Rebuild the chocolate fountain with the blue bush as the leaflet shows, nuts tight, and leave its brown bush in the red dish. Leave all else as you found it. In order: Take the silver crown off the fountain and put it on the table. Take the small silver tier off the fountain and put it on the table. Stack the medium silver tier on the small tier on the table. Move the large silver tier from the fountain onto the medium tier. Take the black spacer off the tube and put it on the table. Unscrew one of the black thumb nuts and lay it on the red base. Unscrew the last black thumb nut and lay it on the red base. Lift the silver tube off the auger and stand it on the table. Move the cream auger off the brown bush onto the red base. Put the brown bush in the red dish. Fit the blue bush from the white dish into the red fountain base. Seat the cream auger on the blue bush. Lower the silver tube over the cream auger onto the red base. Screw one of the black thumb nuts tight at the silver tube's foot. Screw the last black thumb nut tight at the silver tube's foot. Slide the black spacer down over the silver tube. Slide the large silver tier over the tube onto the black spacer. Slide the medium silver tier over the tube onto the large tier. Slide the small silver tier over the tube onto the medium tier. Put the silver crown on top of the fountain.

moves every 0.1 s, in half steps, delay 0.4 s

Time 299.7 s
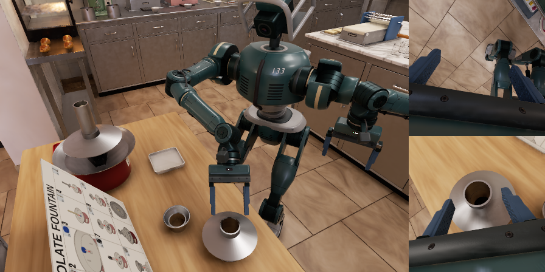C535 R512641359498564423400500502076e474593464 L604631399499600500417499556110e672600420

hold
hold
R500500500500500500488
hold
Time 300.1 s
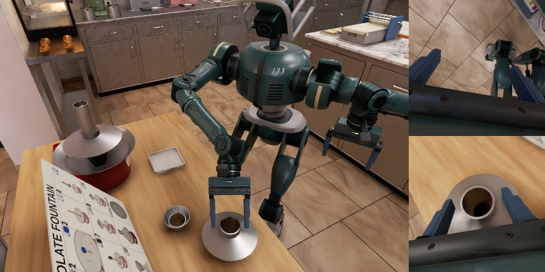C535 R512646353498564423400500502076e479597461 L604631399499600500417499556110e672600420

hold
hold
R500500500500500500486
hold
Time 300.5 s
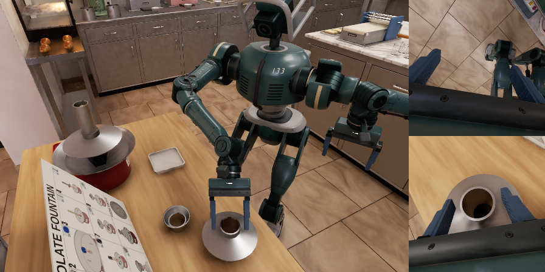C535 R512646353498564423400500502075e479598461 L604631399499600500417499556110e672600420

hold
hold
hold
R500500500500500500496
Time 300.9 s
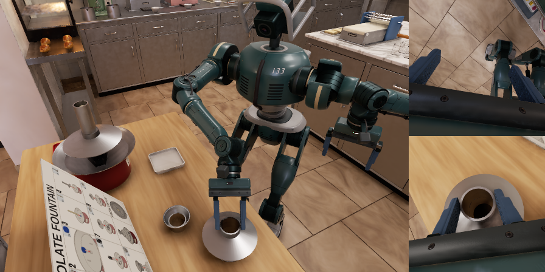C535 R512646353498564423400500502056e480598461 L604631399499600500417499556110e672600420

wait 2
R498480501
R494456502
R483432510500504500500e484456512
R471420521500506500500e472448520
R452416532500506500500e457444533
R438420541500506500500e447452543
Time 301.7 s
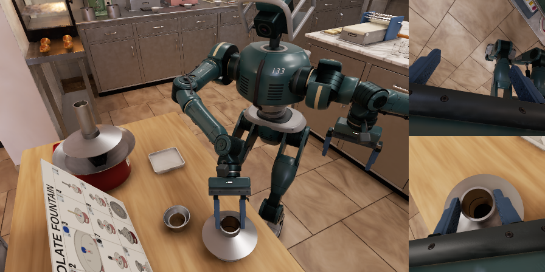C535 R512643353498564423400500502053e479598461 L604631399499600500417499556110e672600420

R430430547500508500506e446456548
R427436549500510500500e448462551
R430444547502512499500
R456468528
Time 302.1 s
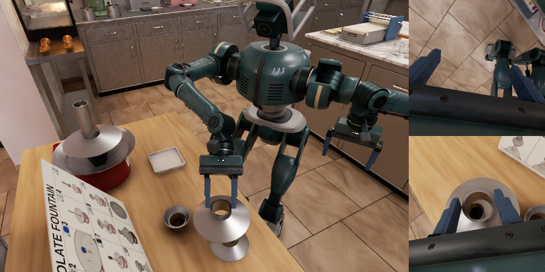C535 R506629357496564423400500506054e474587465 L604631399499600500417499556110e672600420

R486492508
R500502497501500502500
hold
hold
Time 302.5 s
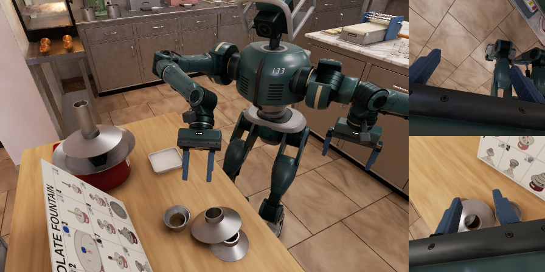C535 R490614368490564424401501514050e462579476 L604631399499600500417499556110e672601420

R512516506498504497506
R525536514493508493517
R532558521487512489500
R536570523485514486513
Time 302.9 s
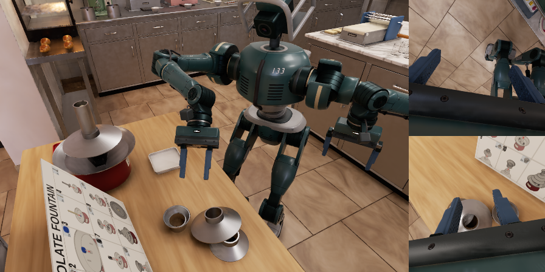C535 R489614368490564424401500514050e462579477 L604631399499600500417499556110e672600420

R539578524485516486500
R535576522485518486500
R530574518485516486500
R524568513486514488500e503560490
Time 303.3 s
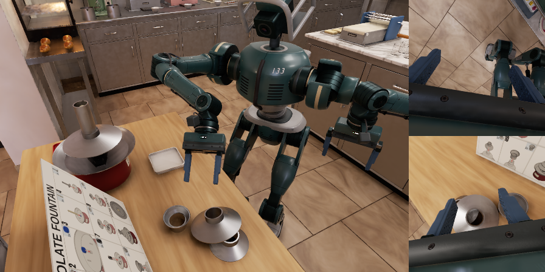C535 R494622371488560421402507520072e460582477 L604631399499600500417499556110e672600420

R516552508489510491500e507544493
R510538507493508493500
R505520504
hold
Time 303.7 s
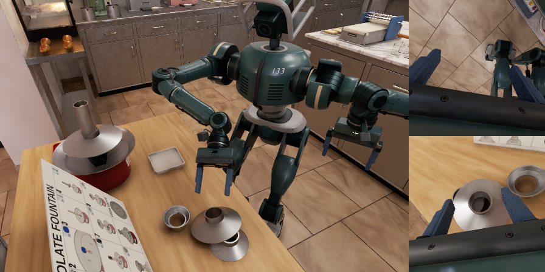C535 R501638375484553416406519530077e459595475 L604631399499600500417499556110e672600420

hold
hold
R495510486
R492518471498500501500
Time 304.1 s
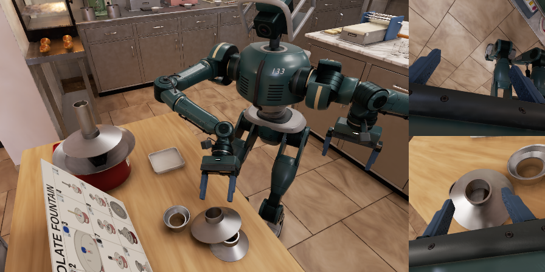C535 R503645376482549415409524533077e460602474 L604631399499600500417499556110e672601420

R491522463
R495520465
R495516472
R495512479
R496506488
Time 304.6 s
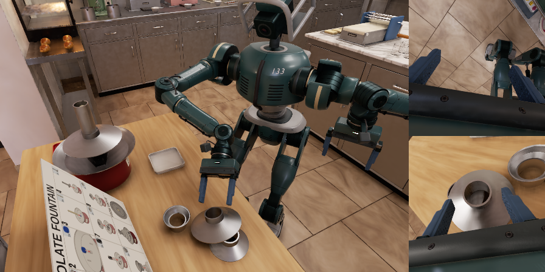C535 R502647373482549415409524533077e462604473 L604631399499600500417499556110e672601420

hold
hold
R500500500500500500488
hold
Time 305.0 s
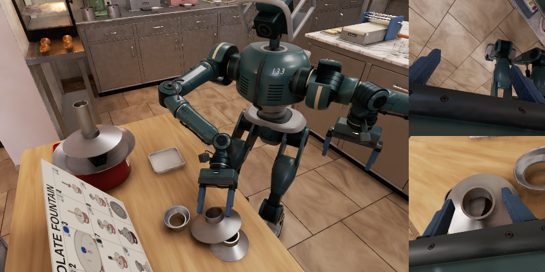C535 R501650367482549415409524533077e465607471 L604631399499600500417499556110e672601420

hold
hold
R501500502500500500486
hold
